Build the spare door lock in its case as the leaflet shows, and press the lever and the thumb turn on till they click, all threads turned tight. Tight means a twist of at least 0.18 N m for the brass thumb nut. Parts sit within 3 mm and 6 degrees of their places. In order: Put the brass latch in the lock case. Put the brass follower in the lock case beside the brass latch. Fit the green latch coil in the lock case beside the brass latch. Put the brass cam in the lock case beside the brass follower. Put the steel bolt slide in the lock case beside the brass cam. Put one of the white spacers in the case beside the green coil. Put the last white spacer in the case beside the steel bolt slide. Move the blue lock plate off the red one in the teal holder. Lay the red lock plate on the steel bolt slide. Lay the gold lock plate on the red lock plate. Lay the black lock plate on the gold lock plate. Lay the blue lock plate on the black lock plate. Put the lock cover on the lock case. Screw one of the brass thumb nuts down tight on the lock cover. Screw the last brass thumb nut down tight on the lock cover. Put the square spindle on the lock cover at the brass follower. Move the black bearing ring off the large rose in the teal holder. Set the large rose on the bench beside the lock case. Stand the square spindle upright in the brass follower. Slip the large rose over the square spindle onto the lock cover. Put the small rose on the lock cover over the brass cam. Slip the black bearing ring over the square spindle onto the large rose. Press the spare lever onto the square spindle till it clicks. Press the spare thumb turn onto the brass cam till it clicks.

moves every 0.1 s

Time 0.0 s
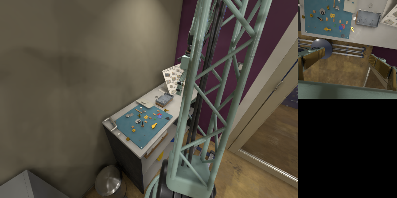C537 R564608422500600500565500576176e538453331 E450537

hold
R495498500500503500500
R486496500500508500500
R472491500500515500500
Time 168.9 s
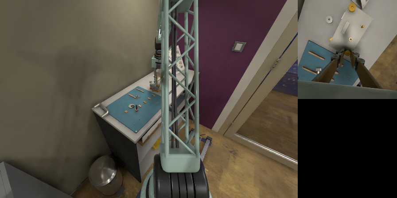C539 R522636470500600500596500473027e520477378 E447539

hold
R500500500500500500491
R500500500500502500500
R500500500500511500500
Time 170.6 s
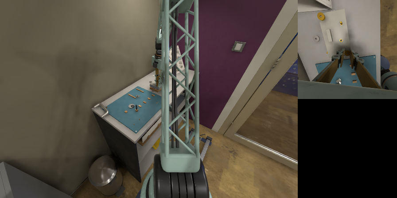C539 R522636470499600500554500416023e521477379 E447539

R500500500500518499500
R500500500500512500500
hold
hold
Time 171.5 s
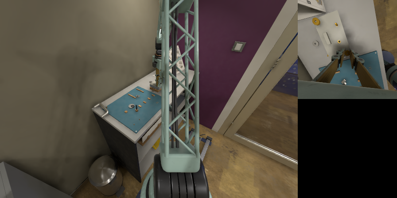C539 R522636470499600500543500410026e521477379 E447539

R499484498500499500500
R494479490500497500500
R487477479500495500500
R477478466500493500500
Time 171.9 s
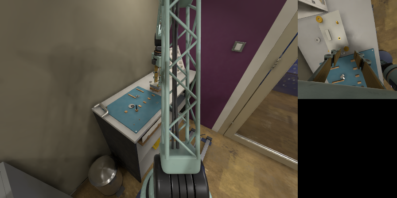C539 R519628465499600500547501412060e519471371 E447539

R470481455499492500500
R467486450499491500500
R467490448499490500500
R466493447498490500500
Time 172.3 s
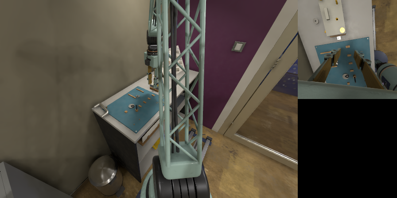C539 R507622448500600501557501418060e513460354 E447539

R465496447498490500500
R465498447498490501500
R465501447498490501500
R466504448497490501500
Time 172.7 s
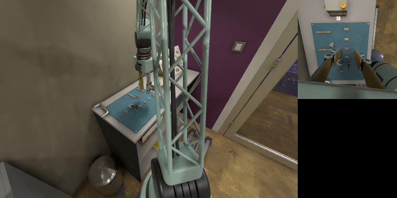C539 R490620422501600502570501428060e506453338 E447539

R467507450497491501500
R474511461498493501500
R482514472498495502500
R491515486497497502500
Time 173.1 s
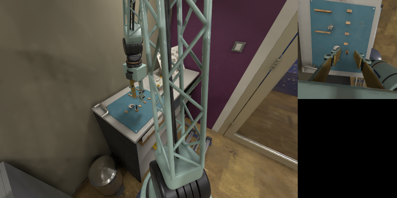C539 R479625405501600502577500437060e502451330 E447539

R497513495
R499510500
R500505500
R500502501
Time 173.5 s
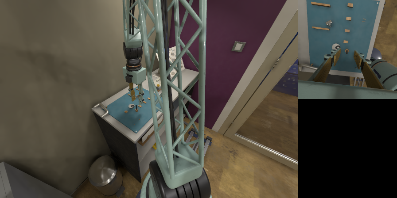C539 R478629404500600500578500437060e501452333 E447539

R500501501
hold
hold
hold
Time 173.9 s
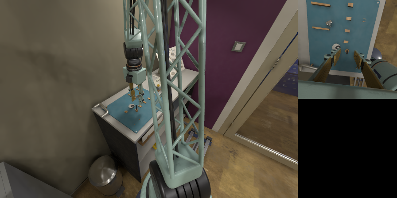C539 R478629404500600500578500437060e501452334 E447539

R499508500500499500460
R499516499500499500460
R499521500500499500460
R500520499500500500461
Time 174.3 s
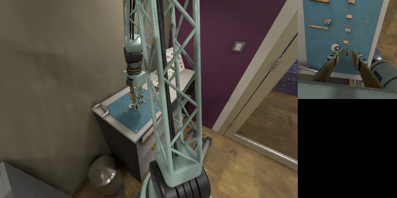C539 R478635404500600500579500438044e499454339 E447539

R500515500
R500509500
R500505500
R500503500
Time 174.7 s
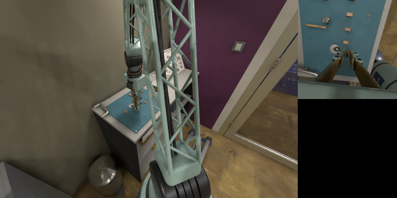C539 R478640404500600499578500438018e498456343 E447539

hold
R500500500
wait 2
R500500500500500500482
hold
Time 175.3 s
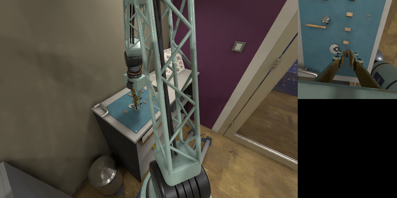C539 R478640404500600500578500438016e498456343 E447539

hold
hold
hold
hold
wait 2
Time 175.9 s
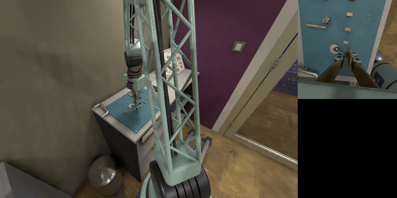C539 R478640404500600500578500438006e498456343 E447539

R500491500
R500481501
R503473504
R507472511
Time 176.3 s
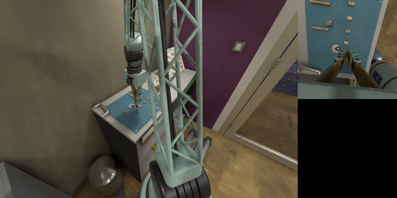C539 R478631405500600500579500438006e500454337 E447539

R516474525
R524477541
R531482551
R534486554
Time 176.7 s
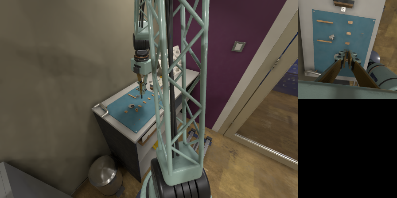C539 R489621423499600498579500438006e506454340 E447539

R535491557
R535494557
R535496558
R535498557
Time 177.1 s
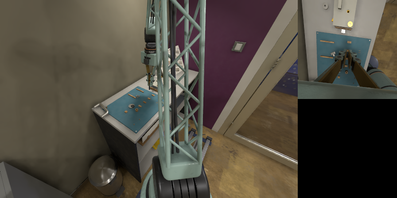C539 R503618444499600498579500438006e512460354 E447539

R535500558
R536502558
R536505558
R535507556
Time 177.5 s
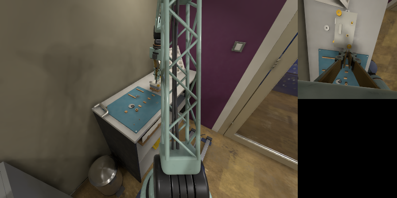C539 R520619471499600497579499438006e519471371 E447539

R531511551
R527514543
R518515529
R510514515
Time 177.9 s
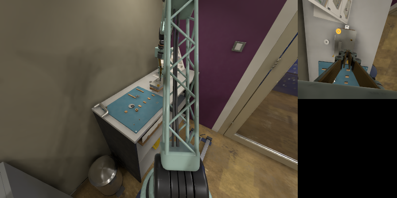C539 R529624487499600498578499438006e525482385 E447539

R504510505
R501507501
hold
hold
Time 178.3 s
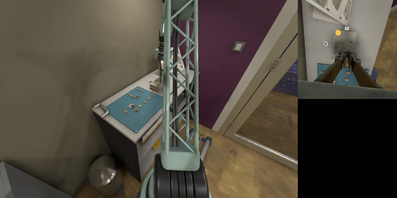C539 R530626487500600500579500438006e525483386 E447539

hold
hold
hold
R498501497501500500500
R496501495
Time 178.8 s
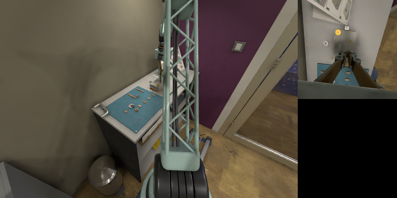C539 R529627487500600500579500438006e525482385 E447539

R496501495
R498502497
R500502499500500500500
hold
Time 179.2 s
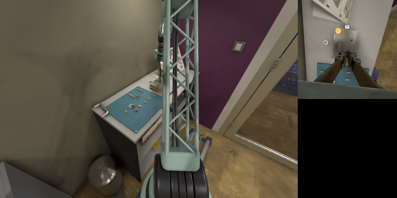C539 R529627486500600501579500438006e524481384 E447539

hold
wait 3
R499502501
R499504501
R500506500
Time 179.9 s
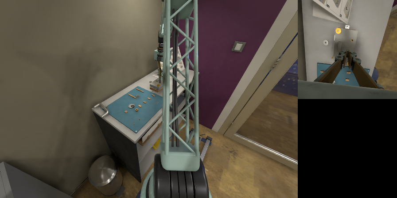C539 R528628486500600501578500438006e524482385 E447539

R501505499
R500505500
R500505500
R500506500
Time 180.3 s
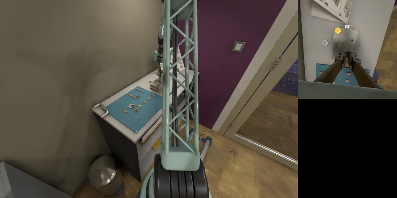C539 R529631486500600501579500438006e524483385 E447539

R500506500
R500506500
R500506500
R500506500
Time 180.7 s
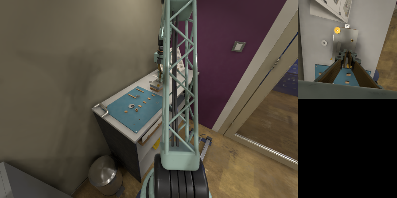C539 R529633486500600501579500438006e524484387 E447539

R500505500
hold
hold
R500500500500500500527
R500499500
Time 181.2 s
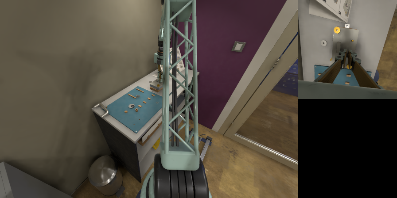C539 R529634486500600501579500438006e524484387 E447539

R499492500
R497485498
R490482487
R480484475
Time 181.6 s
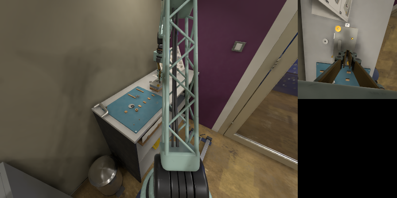C539 R526629482500600501578500438012e523481383 E447539

R468485461
R461490453
R458494448
R457497446498499501500
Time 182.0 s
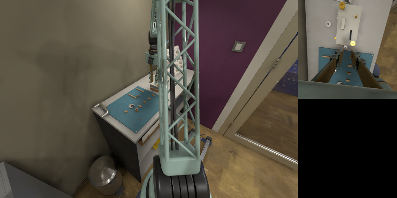C539 R509625462501600503579501438034e515469369 E447539

R457500447
R456503447
R456505447
R457507448
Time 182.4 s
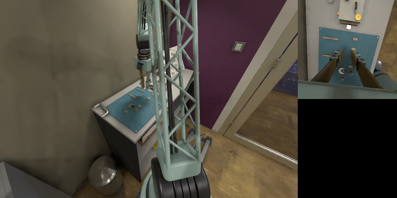C539 R492626442501600503579501439034e506461355 E447539

R458511448497499501500
R459514449
R465519458
R474523468
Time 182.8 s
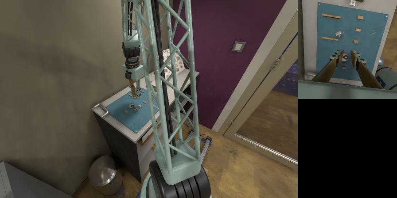C539 R473633420502600502579500439034e497458346 E447539

R485523482
R495519493
R500512499
R500507500
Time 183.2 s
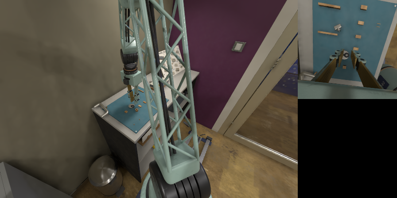C539 R471640416501600500579500439034e494460350 E447539

R500502500
hold
hold
hold
hold
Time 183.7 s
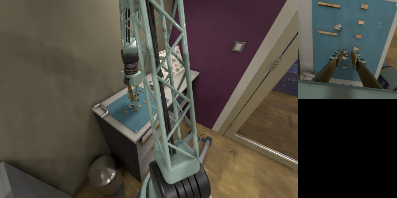C539 R471640417500600500579500439034e494461350 E447539

R496503495500500500503
R493507491
R493510491
R495511494
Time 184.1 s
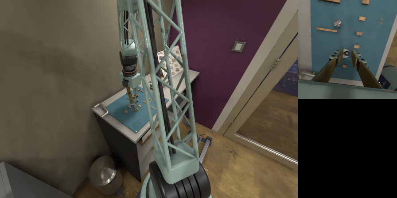C539 R469643414500600500579500439037e492461351 E447539

R497510497
R500508499
R501506500
R500504500
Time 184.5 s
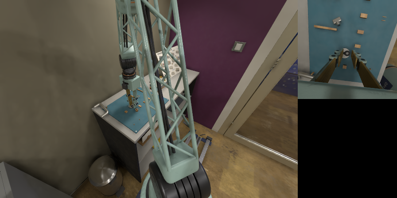C539 R468647413500600500579500439037e490463353 E447539

hold
hold
R500501500500500500484
hold
hold
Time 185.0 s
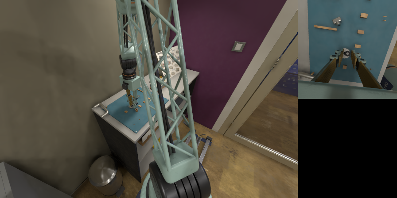C539 R468647413500600500579500439028e490463353 E447539

hold
R500501500500500500495
hold
hold
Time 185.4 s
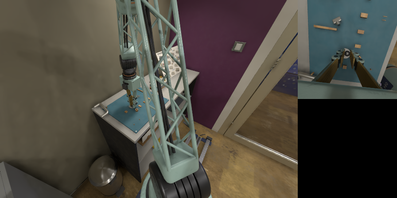C539 R468647413500600500579500439023e490463353 E447539

hold
R500493500
R501486503
R505483513
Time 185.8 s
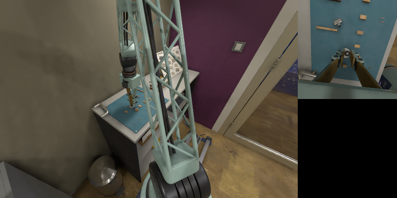C539 R468643414500600501579501439023e491462351 E447539

R510488524
R512496531
R512505530
R508511519
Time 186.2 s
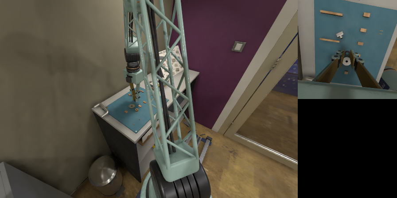C539 R473642426499600498579500439023e495464357 E447539

R504512507
R500509501
R499506500
hold
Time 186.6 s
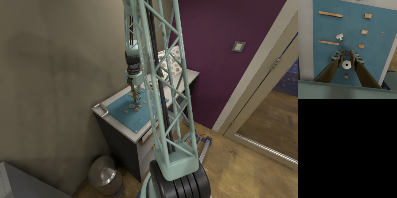C539 R474646427500600500579500439023e494466360 E447539

R500501499
hold
hold
hold
R500502500
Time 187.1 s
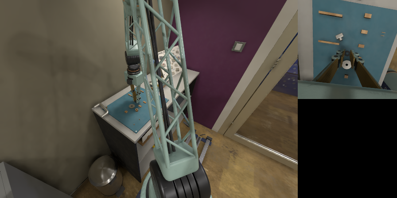C539 R474646427500600500579500439023e494466360 E447539

R500505500
R500506500
R500506500
R500505500
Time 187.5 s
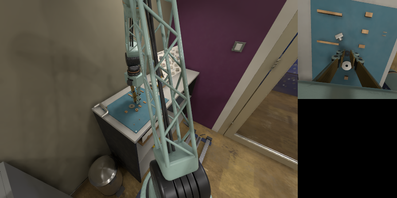C539 R474649427500600500579500439023e494467362 E447539

hold
hold
hold
R500500500500500500516
R500498500
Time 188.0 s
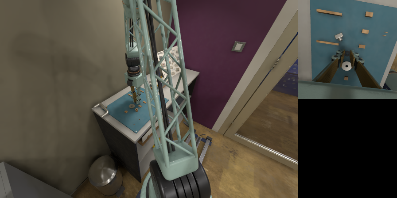C539 R474649427500600500579500439024e493467362 E447539

R500491500500499500500
R499483499500497500500
R495475495500490500500
R490474490500484500500
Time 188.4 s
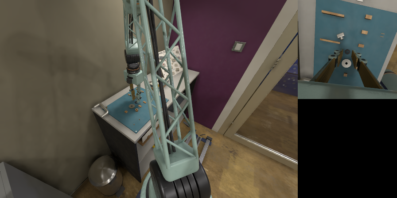C539 R473642426500600500584501445039e494464356 E447539

R487483487500485500500
R487496487499488500500
R491506493499493500500
R497510498499497500500
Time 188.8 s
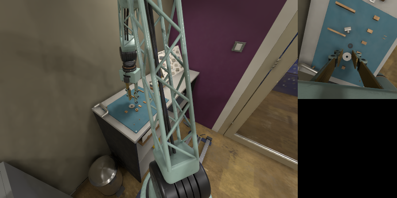C539 R468639421500600501592500461039e493462352 E447539

R500509500
R500506500
hold
hold
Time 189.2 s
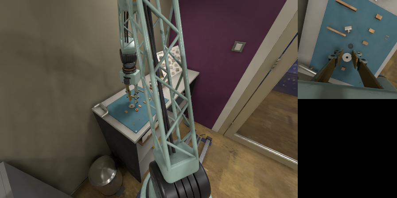C539 R468641421500600500592500462039e492463354 E447539

hold
hold
hold
R498502493500500500518
R496504487
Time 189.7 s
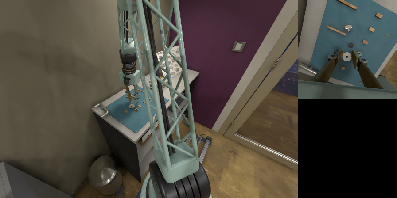C539 R467642419500600500592500462045e492463353 E447539

R495506484
R496507486
R498509491
R500511496
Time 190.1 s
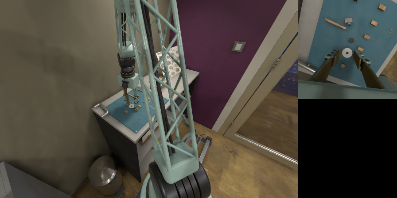C539 R466645414500600500592500462057e490463352 E447539

R500511499
R500507500
R500504500
R500502500
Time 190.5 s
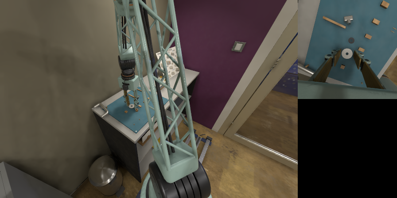C539 R466649414500600500592500462057e489464355 E447539

hold
R500500500
hold
hold
R500500500500500500482
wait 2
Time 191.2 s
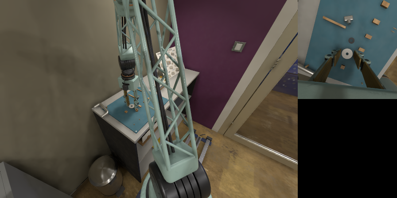C539 R466649414500600500592500462055e489464355 E447539

hold
hold
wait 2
R500500500500500500490
hold
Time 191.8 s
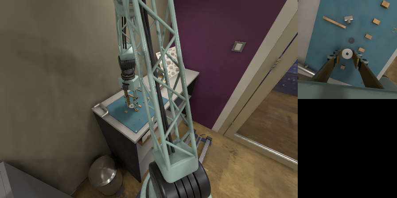C539 R466649414500600500592500462045e489464355 E447539

hold
hold
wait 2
R500491500
R501481502500499500500
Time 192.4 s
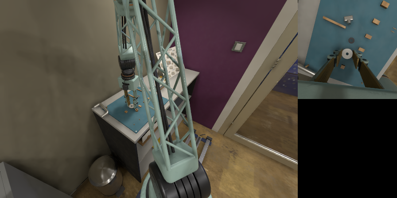C539 R466647414500600500592500462045e489464354 E447539

R507471509500497500500
R514466519500495500500
R523465530499493500500
R530469540500492499500
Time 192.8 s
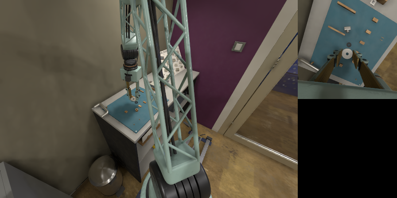C539 R472633422499600500595501469045e496459349 E447539

R536476548500492499500
R538481549500491499500
R538485551501491499500
R538488552502491498500
